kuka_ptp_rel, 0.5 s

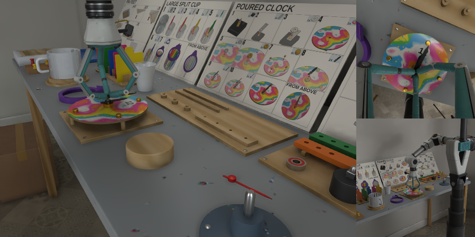R joints 94 3 -120 87 -85 61 4, 422 119 37, 0 0 -100, -22 -98 0, 7, tips 0 -8 166, 8 5 167, -10 6 167. Torso joints 424. Camera 179 -519 284, 53 75 -39, 82 -58 0

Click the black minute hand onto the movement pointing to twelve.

PTP_REL {A1 -0.56, A2 -0.20, A3 -0.28, A4 -0.43, A5 -0.37, A6 -0.33, A7 -0.01}
GRIP(0.0)
